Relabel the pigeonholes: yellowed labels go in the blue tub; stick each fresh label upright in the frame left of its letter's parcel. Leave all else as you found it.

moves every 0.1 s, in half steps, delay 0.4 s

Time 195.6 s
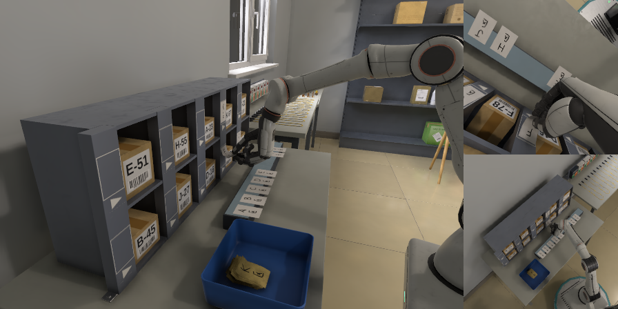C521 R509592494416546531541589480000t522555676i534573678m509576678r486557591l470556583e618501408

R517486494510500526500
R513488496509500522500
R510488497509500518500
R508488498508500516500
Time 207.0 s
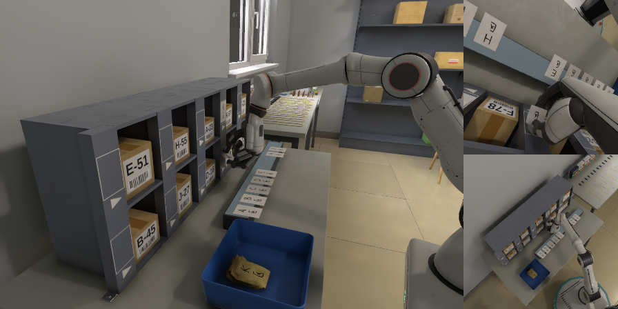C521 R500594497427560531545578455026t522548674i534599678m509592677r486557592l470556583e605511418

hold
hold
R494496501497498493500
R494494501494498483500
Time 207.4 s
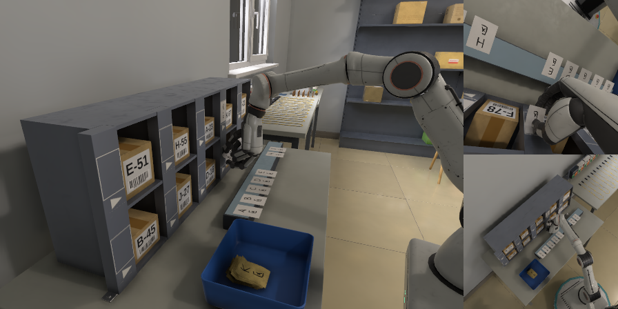C521 R500594496428560535542577453026t523549674i534599678m509593677r486557592l470556583e605511417

R492492502492500479500
R492492502491500478500
R492494502492500479500
R492496502493500481500
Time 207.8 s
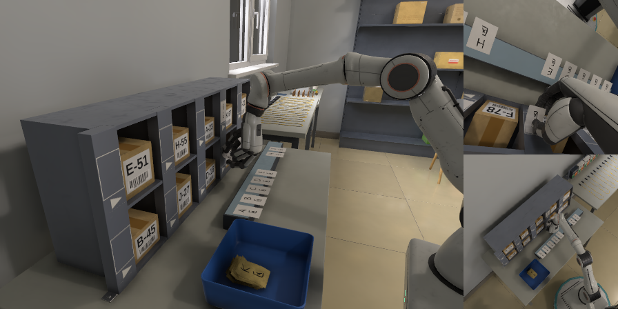C521 R500594496432565533547574452026t523548674i534599678m509593677r486557592l470556583e602514419

R492498502497500488500
R494500501497500495500
hold
R496502500
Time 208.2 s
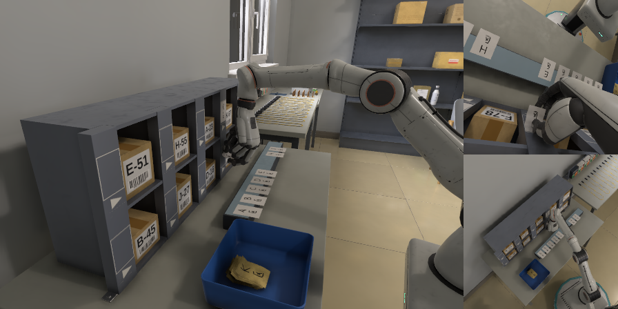C521 R500592496443577529558562448026t523549674i534599678m509593677r486557592l470556583e594524425

hold
hold
R496502502500492500500
R497502504500488500500
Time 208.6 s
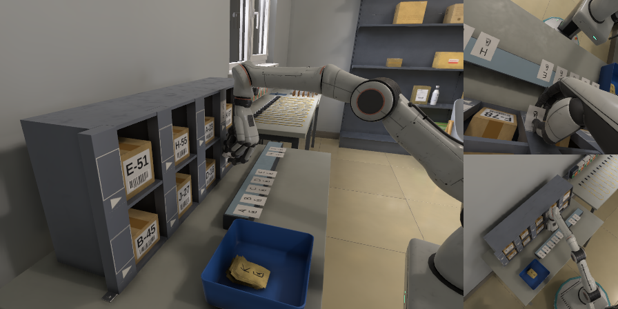C521 R500592496445579528559561447025t524550674i534599678m509593677r486557592l470556583e592527426

R497502504502486499500
R497502504502488499500
R496502502499488498500
R496502502499488498500
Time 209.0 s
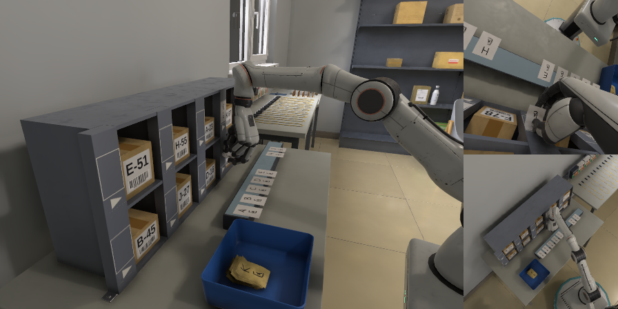C521 R500592497444578526561561449025t524550674i534599678m509593677r486557592l470556583e592527426

hold
R496502500500496500500
hold
hold
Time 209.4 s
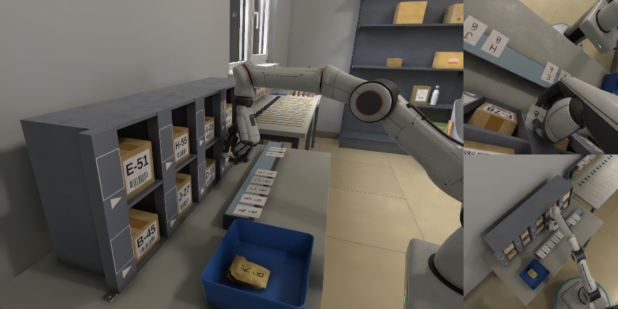C521 R500592497442579521566561455025t524550674i534599678m509593677r486557592l470556583e592528427

R493502499
R491502500
hold
hold
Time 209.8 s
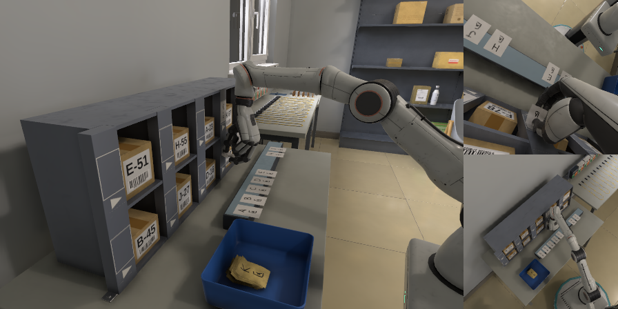C521 R500592497442579521566561456024t524550674i534599678m509593677r486557592l470556583e592528427

R498504496
R503506496
R503506496
R503506496
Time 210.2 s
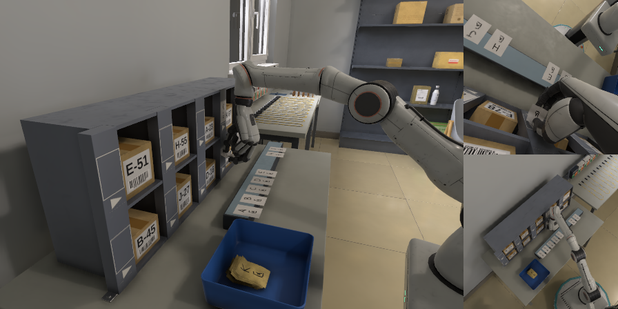C521 R500592497442579521566561456023t524552673i534599678m509593677r486557592l470556583e592529428

R498506496
R498508496
hold
R497502499
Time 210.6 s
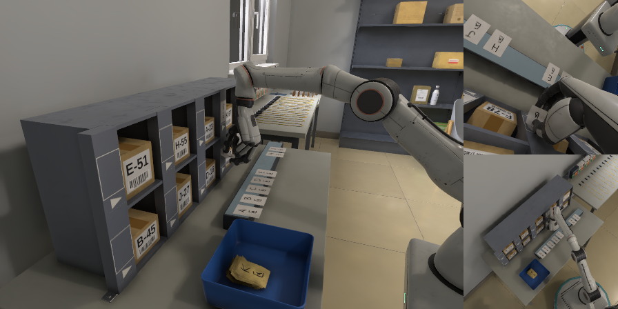C521 R501593497442578521566561456027t523547674i534599678m509593677r486557592l470556583e593527427

hold
hold
R497498499
R497494499
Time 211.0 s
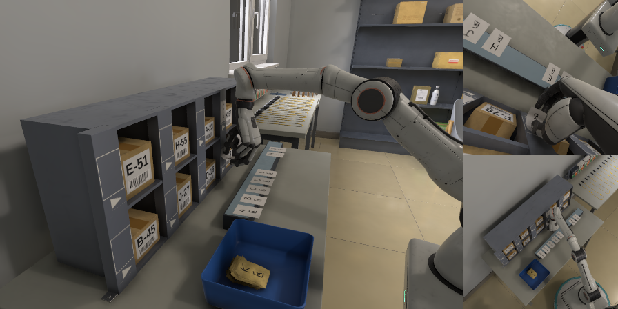C521 R501594497442579520566561456028t523547674i534599678m509593677r486557592l470556583e593527427

R497492499
R497488499
R497488499
R497490499
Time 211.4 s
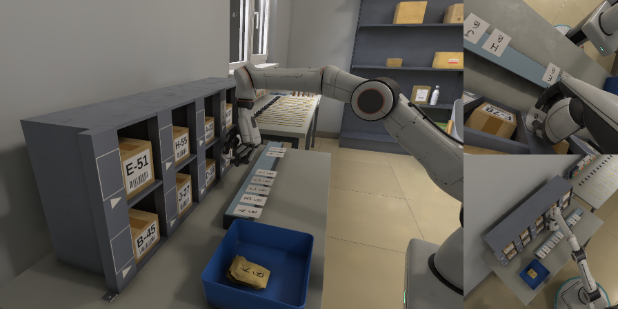C521 R501594497442579520566560456028t523547674i534599678m509593677r486557592l470556583e593527427

hold
hold
hold
hold
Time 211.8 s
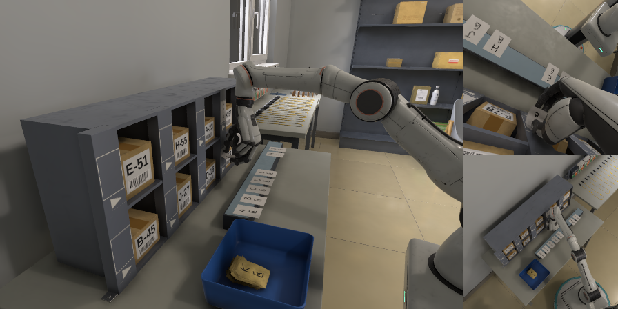C521 R501592497442579520566560456027t523547674i534599678m509593677r486557592l470556583e592528427

R502498499m500498500
hold
R502496499
R501496497
R501496497t499494502
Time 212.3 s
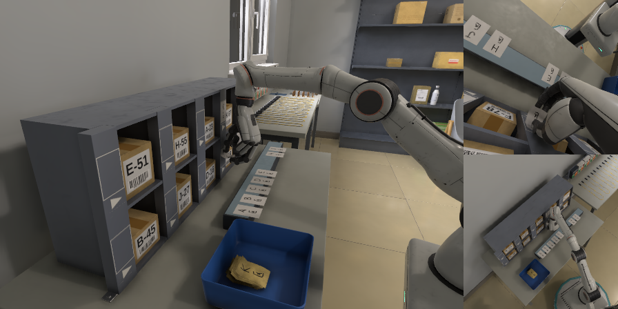C521 R501592497442579520566560456028t523547675i534599678m509592677r486557592l470556583e593527427

R499496498
R499494498
Ri500499500
Rt499495501m500499501
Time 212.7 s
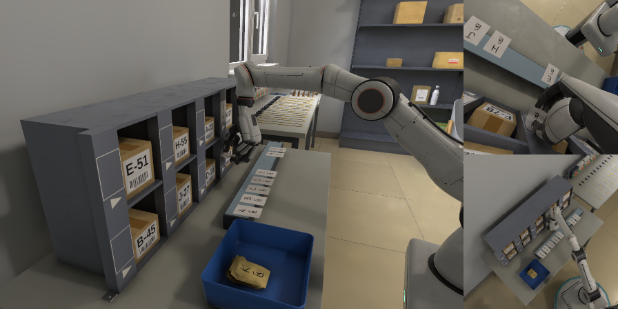C521 R502592497442579520566560456029t522545675i534599678m509591677r486557592l470556583e593527427

hold
Ri500499500
Rt499496501m500499500
Ri500499500
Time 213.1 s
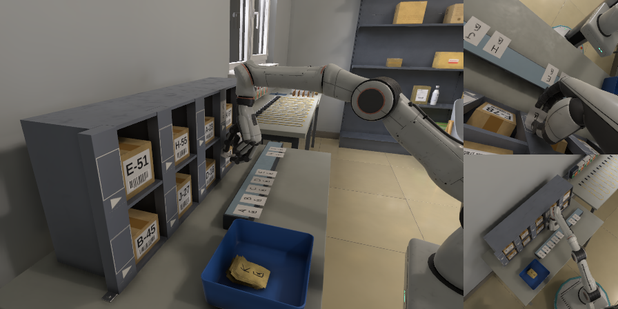C521 R502592497442579520566560456028t522546676i534599678m509591678r486557592l470556583e593527427

hold
Ri500499500
R504498498t499496501m500499500
R505498497
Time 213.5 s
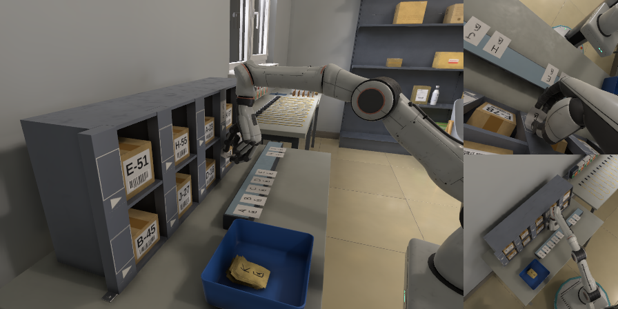C521 R502592497442579520566560456027t522546676i534598678m509590678r486557592l470556583e593527427

R505498496
R503498496t500499500i500499500
R502496499
R502494499
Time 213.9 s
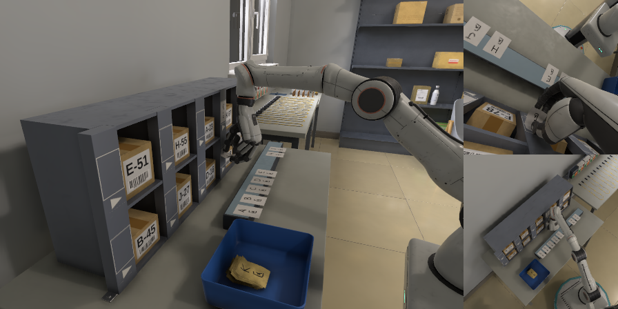C521 R502592497442579520566561456027t522544676i534597678m509589678r486557592l470556583e593526426

hold
hold
Ri500499501m500497500r500500502l500500502
Rt500503501i500493501
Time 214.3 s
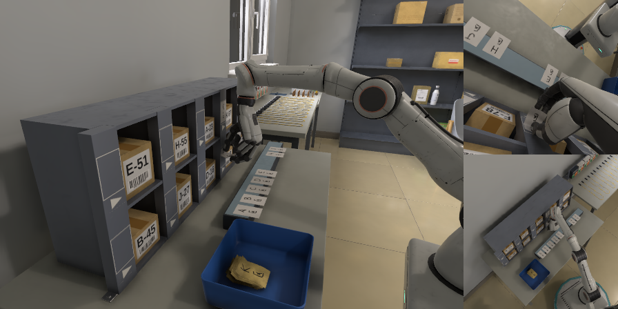C521 R502591496442579520566560456028t522543676i534596678m509589678r486557592l470556583e594526426

Ri500489500m500497500
Rt500504500i500492499
Rt500501499i500498499l501500499
Rt499502500i500499500l501500500
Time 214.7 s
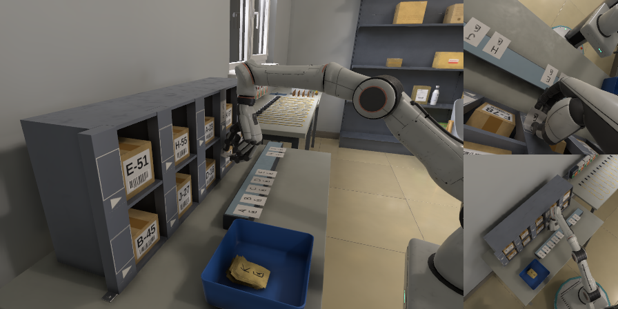C521 R502591496442579520566560456025t522543676i534594679m509586678r486557593l470556584e594526426

R503496501
hold
hold
hold
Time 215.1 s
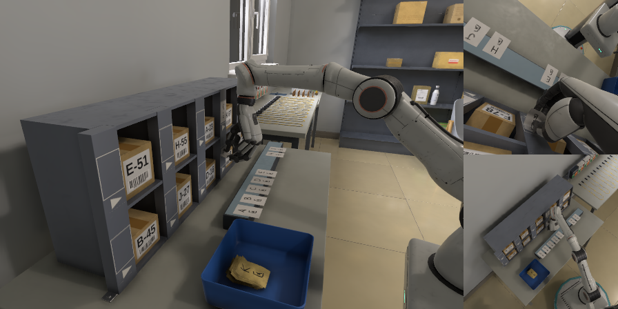C521 R502591496442579520566560456018t522547676i534587678m509585678r486557594l470556584e594526426

hold
R509502496
R517506494503500501500
R519508493504500503500
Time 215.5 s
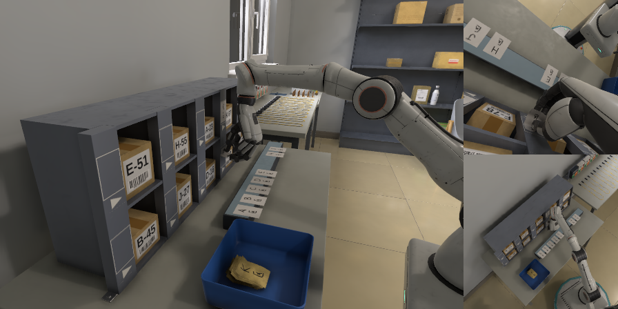C521 R502591497442579520566560456016t521548677i534585678m509585678r486557594l470556585e594526426

R518512491504498505500
R514512491508496507500
R510510493514494511500
R508510494518492514500
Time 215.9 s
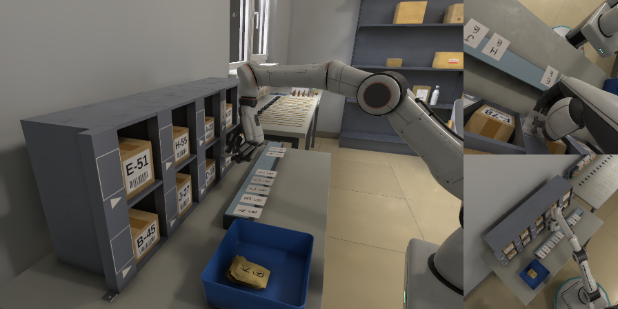C521 R505593496441578521566562457016t521548677i534585678m509585678r486557594l470556585e597521424

R506510495516490515500
R503506496511492510500
R504504498509496505500
R502502499504498503500
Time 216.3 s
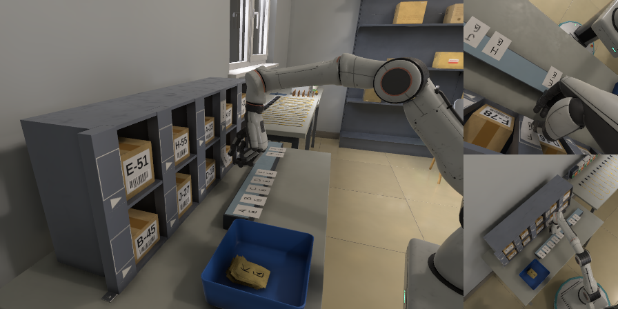C521 R506596495434570525562571466016t521548677i534585678m509585678r486557594l470556585e604512418

hold
R503498501500500500500
R502498499
hold
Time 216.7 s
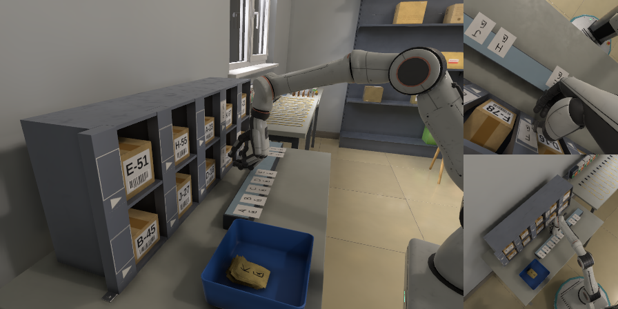C521 R506597495429565527559576474016t521548677i534585678m509585678r486557594l470556585e607509415

hold
R495492503t500504500i500497500m500497500
R489486505499500498500t500506500i500494500m500495500
R488490503500500496500i500494500m500494500
R490496503499500494500t500502499i500499499m500499499
R492498502t500502499i500499499m500499499r500500499l500500499
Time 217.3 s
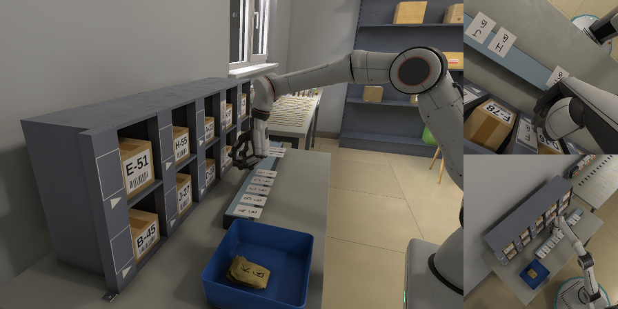C521 R506597495429565527559576474016t521548677i534585678m509585678r486557594l470556585e607509415

R493500503498500496500t500501500i500499500m500499500r500499500l500499500
R493500503498500496500l500500501
R489504505498500496500r500500501l500500501
R479502508
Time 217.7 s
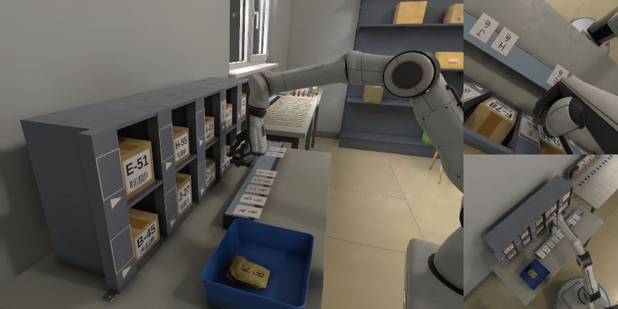C521 R504595496431567526562574473005t521554676i534580678m509580677r486557594l470556585e603512417

R476504514
R502498519500500500500
R526496523499500498500t500493502
R512498521498500496500t501492502
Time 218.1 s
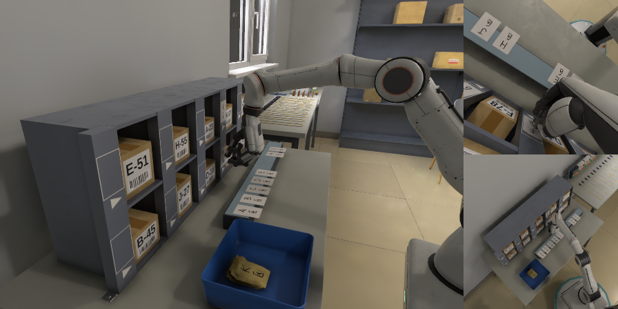C521 R501596497433570526564572472003t521555677i534579678m509579678r486557594l470555585e599516419

R486500511498500496500t500498500
R493504499498500496500
R515506490498500496500t499494502
R518504491t499494502
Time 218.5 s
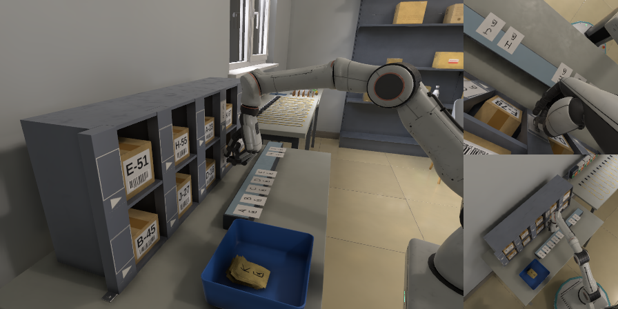C521 R502596501434571525565571472002t521555677i534579678m509579678r486557594l469555585e598519422

Rt500498501
Rt500501500
hold
R502502499
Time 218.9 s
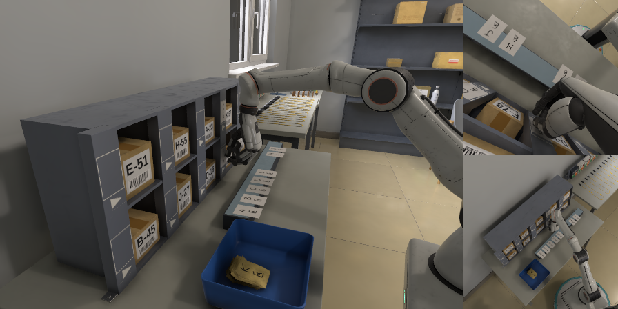C521 R503597500436573524567568470003t521554676i534579678m509579678r486557594l469555585e598519423

R500516500500500496500
R496528502499500494500
R483522506
R476504505501500502500
R488496484501498502500
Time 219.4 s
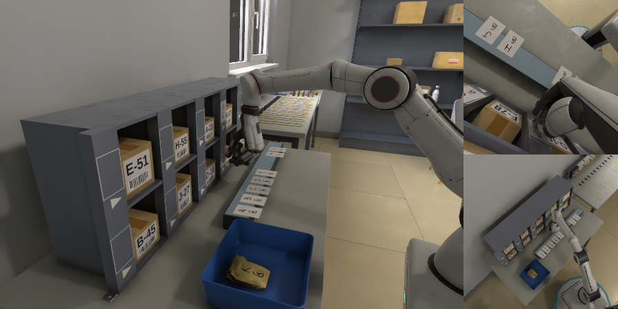C521 R503598500437573524567568470003t521554677i534579678m509579678r486557594l469555585e597520423

R501498462499498498500t499492502
R493498477500500500500t498492502
R484498499
R490500485t499496501
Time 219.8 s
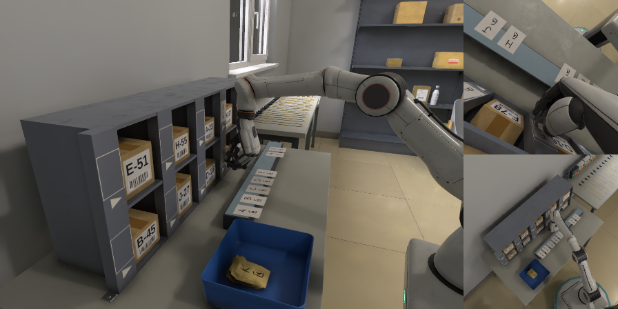C521 R500602501438575524569566470000t523561675i534579678m509579678r486557594l469555585e594523424

R500502462t499492502
R492498475t498491502
R485492501501500502500t499494502
R500474504501500506500t499493502
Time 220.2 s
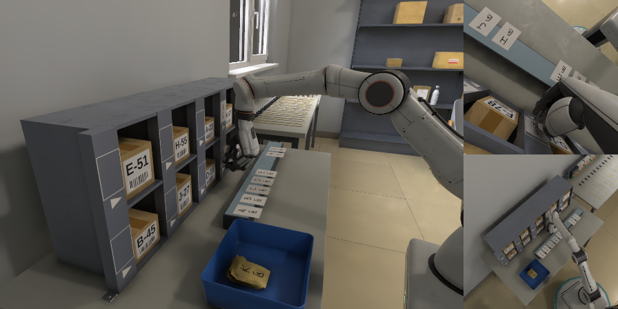C521 R499602497438575524569566470000t522560675i534579678m509579678r486557594l469555585e594522422

R515458495503500510500t499489503
R504466500504500509500t499488503
R487488506503500507500t499491502
R496482502504498509500
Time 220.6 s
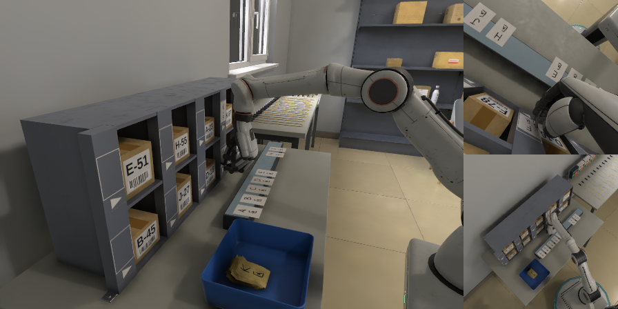C521 R497601493438575524568567470000t521561675i534579678m509579678r486557594l469555585e595519420

R513462496503498510500t500488504
R503466501503500510500t500487504
R487490511504500509500
R503504521
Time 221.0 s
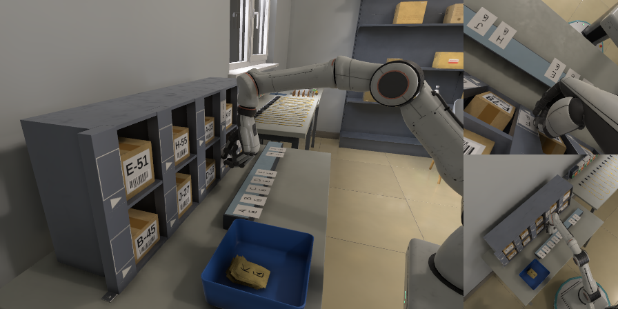C521 R498595493433570526564572472000t521559675i534579678m509579678r486557594l469555585e600515417

R523504529t500486503
R508502525t501487503
R486498518
R501498520t502490502
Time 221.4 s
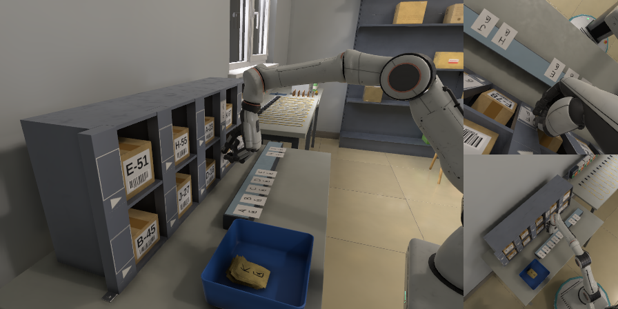C521 R498590493429565527559576474000t520558676i534579678m509578678r486557594l469555585e603512416

R520502528t503487503
R506502526t504488503
R484498512
R496494500
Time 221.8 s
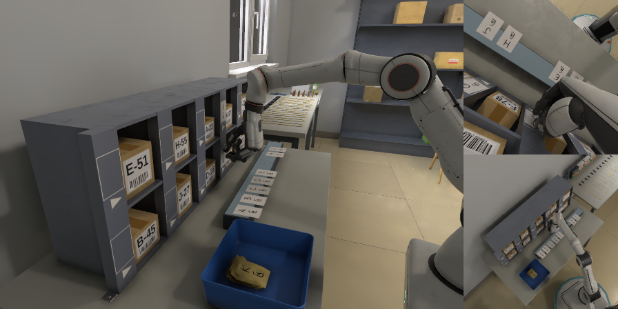C521 R500590497428564527559576474000t519557676i534579678m509578678r486557594l469555585e603513418

R520494490t502484503i500503500m500503500
R532486487t501481502i500506500m500507500
R533480482t500488500i500506500m500506500
R538486468501500502500t498503498
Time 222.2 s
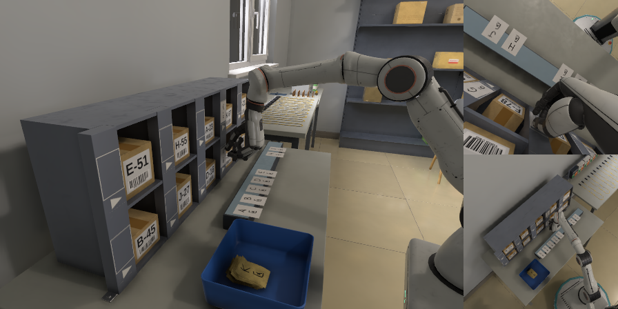C521 R501590501428564527559576474001t522557676i534579678m509578678r486557594l469555585e603513419

R541494451501498502500t498509498
R546500434502498504500t499509498
R549508423503498507500
R551510418503498507500t500502500
